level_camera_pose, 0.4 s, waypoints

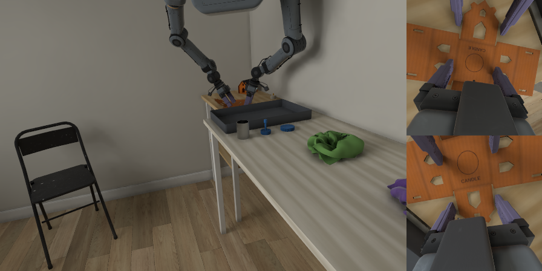R 249 425 1713, -32 94 12, 36 0 93, 94. L 147 422 1753, 49 85 -18, -35 0 -94, 94. Base. Camera 442, -4 34 94, 99 10 0
R562606678468594512536500593094 L537605688549585482465500406094 B500500500

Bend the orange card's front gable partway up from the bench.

R562607678468594512536500593084 L537606688549585482465500406094
